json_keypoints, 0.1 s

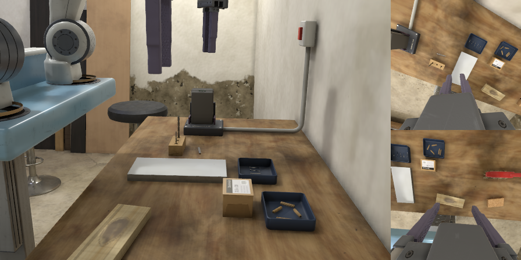R 571 -210 315, 0 0 -100, 0 -100 0, 80. L 621 233 309, -3 -4 -100, 50 -87 2, 20. Camera 665 -758 367, -7 96 -27, 100 8 1
{"right": {"points": [571.4, -210.3, 434.8, 571.4, -160.3, 314.8, 571.5, -260.3, 314.8]}, "left": {"points": [624.8, 237.7, 428.9, 631.3, 215.9, 309.5, 611.7, 250.4, 308.7]}}

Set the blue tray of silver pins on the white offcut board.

{"right": {"points": [571.5, -210.4, 434.9, 571.4, -160.4, 314.9, 571.5, -260.4, 314.9]}, "left": {"points": [655.0, 224.1, 395.7, 665.1, 202.9, 276.4, 638.7, 232.5, 275.5]}}
